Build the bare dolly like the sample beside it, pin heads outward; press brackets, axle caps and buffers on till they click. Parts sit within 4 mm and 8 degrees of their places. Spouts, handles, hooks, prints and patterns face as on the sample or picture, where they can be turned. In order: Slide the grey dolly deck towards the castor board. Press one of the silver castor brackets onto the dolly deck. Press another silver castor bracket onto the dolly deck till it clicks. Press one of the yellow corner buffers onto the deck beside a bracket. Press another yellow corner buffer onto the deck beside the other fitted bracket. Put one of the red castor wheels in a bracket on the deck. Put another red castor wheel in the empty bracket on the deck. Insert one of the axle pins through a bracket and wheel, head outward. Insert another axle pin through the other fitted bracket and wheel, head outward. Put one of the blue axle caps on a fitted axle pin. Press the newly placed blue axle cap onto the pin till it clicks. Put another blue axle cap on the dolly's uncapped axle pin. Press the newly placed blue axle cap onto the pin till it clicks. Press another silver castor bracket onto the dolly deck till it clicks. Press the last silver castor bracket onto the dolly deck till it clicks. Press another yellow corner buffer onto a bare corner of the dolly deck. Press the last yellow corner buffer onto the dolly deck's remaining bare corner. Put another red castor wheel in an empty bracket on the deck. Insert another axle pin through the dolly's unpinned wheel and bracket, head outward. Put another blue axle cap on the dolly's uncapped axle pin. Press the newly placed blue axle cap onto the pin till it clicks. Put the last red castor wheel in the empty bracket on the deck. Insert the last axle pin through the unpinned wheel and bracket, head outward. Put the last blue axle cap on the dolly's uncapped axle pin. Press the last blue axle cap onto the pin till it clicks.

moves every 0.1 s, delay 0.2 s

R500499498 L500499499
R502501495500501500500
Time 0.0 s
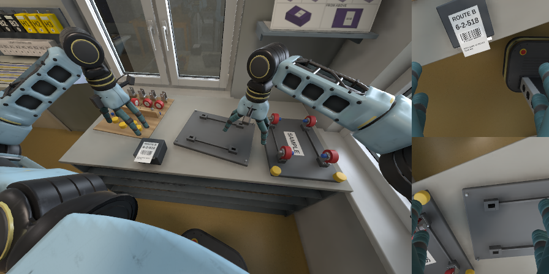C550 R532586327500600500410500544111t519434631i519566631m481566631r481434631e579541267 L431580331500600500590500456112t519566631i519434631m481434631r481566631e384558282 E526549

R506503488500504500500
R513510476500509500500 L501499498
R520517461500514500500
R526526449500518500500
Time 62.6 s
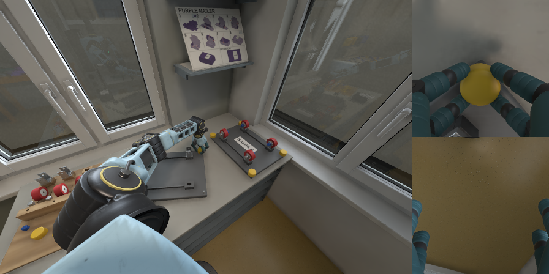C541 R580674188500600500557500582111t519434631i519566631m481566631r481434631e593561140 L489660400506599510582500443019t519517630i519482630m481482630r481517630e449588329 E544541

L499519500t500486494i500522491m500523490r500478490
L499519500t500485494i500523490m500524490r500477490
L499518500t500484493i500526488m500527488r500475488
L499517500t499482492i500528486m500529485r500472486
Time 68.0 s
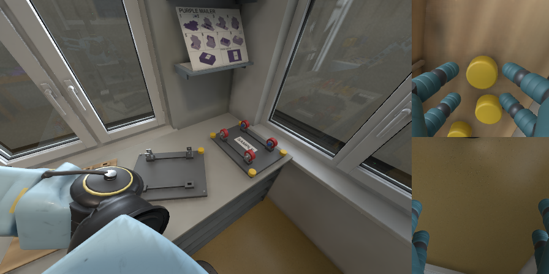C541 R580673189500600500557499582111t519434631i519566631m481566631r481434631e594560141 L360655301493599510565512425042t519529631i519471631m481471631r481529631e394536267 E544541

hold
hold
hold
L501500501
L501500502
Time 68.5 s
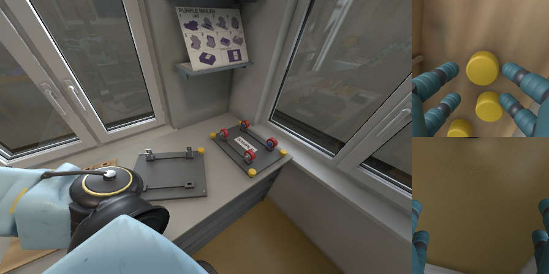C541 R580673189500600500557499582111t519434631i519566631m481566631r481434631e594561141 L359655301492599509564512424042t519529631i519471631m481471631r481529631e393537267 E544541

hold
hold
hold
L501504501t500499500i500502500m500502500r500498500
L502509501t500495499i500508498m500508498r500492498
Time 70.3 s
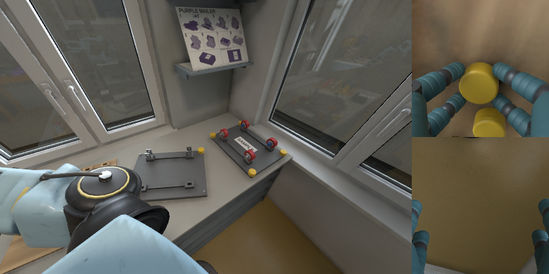C541 R580673189500600500557499582111t519434631i519566631m481566631r481434631e594561141 L360663301492599509564512424025t519518631i519478631m481477631r481519631e392543269 E544541

L501499501t500487495i500518493m500519493r500481493
L501495502t500480491i500529486m500530486r500471486
L502488504r500472486
L504479511t500484493i500526488m500527488r500474487
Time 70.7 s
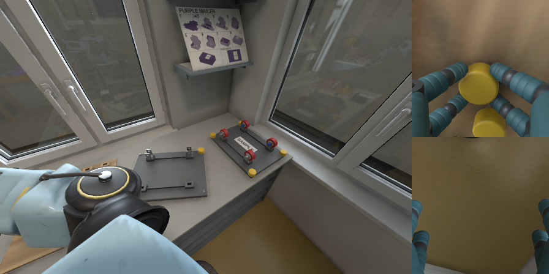C541 R580673189500600500557499582111t519434631i519566631m481566631r481434631e594561141 L360663302492599509564512424019t519516630i519481630m481480631r481517630e392543269 E544541

L507470521t499486494i500525489m500526489r500476488
L512464536500502500500i500524490m500524490r500477489
L517463549500504500500t499487495i500523490
L521465558500505500500i500522491m500523490r500478490
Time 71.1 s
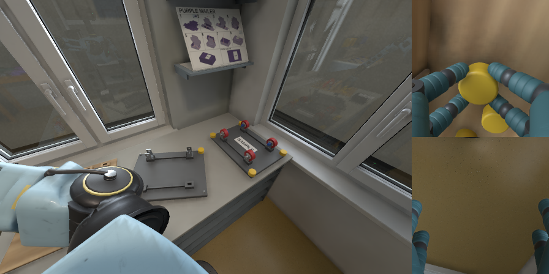C541 R580673189501600500557499582111t519434631i519566631m481566631r481434631e594561141 L362655307492599509564512424017t519515630i519481630m481480630r481516630e393537271 E544541

L523470564500506499500t500488495
L524479567500506499500i500521491m500522491r500479490e508495534
L524488568501506499500e507504538
L524498568501506500500e507512541
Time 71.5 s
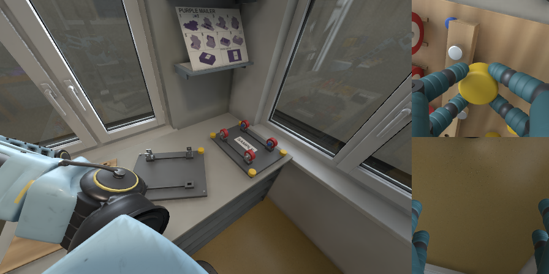C541 R580673189500600500557499582111t519434631i519566631m481566631r481434631e594561141 L369642330493599509558512419018t519515630i519481630m481480630r481516630e397529282 E544541

L524504569501506500500
L524508569501506500500
L524510569501506500500
L524511568501506501500
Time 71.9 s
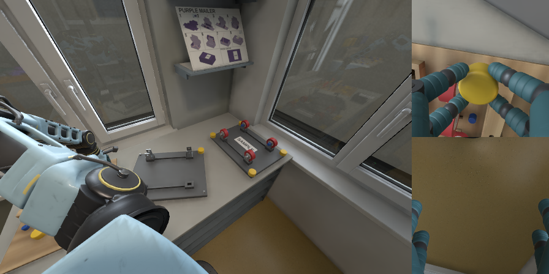C541 R580673188500600500557500582111t519434631i519566631m481566631r481434631e594560140 L377642351494599510553511416018t519515630i519481630m481480630r481516630e399533293 E544541

L523512568501506501500
L522515563501505501500
L519517555502504500500
L514516539502503500500
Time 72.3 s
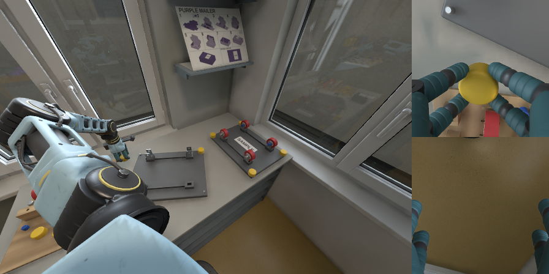C541 R580673188500600500557500582111t519434631i519566631m481566631r481434631e594560140 L385647376495599510547511412018t519515630i519481630m481480630r481516630e403545308 E544541

L508513525t499489496
L503507512501502501500
hold
hold
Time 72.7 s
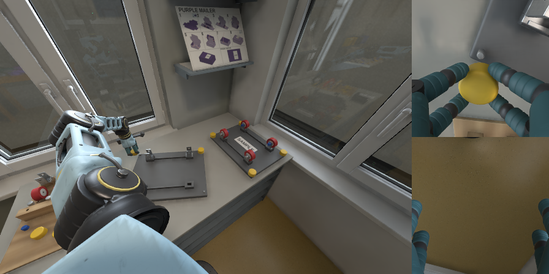C541 R580673188500600500557500582111t519434631i519566631m481566631r481434631e593560140 L390653389495599510543511411018t519515630i519481630m481480630r481516630e412560320 E544541

hold
L500499499
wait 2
L499499498
hold
Li501520492m501522491r501479490
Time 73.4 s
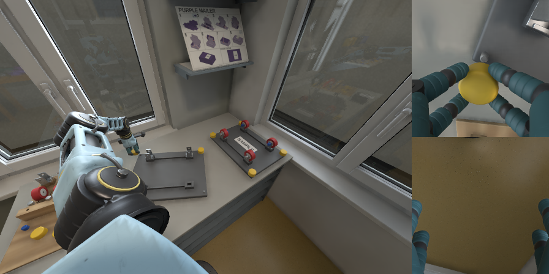C541 R580673188500600500557500582111t519434631i519566631m481566631r481434631e594560140 L390653390495599511543512410018t519515630i519481630m481480630r481516630e413561320 E544541

hold
hold
L505499501
L510500503
L514503504500500501500
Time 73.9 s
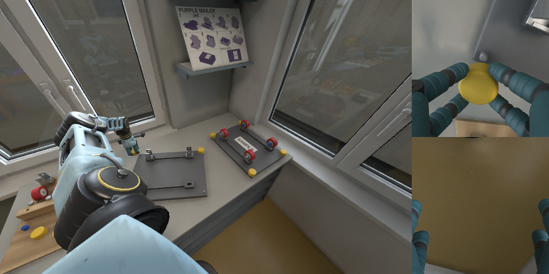C541 R580673188500600500557500582111t519434631i519566631m481566631r481434631e594560140 L390653389495599511543512410018t519515630i519481630m481480630r481516630e412560320 E544541

L514505504
L510508502
L505509501
L501512500
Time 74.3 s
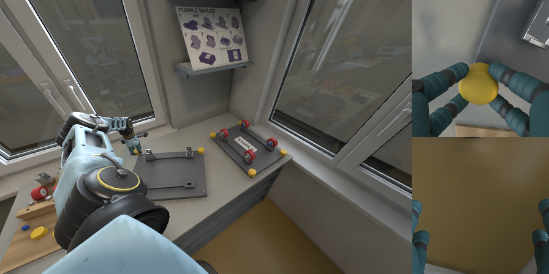C541 R580673188500600500557500582111t519434631i519566631m481566631r481434631e594560140 L394654391494599511543512410018t519515630i519481630m481480630r481516630e413561321 E544541

L499514499
L499515499
L500514499500500500500
L500513500
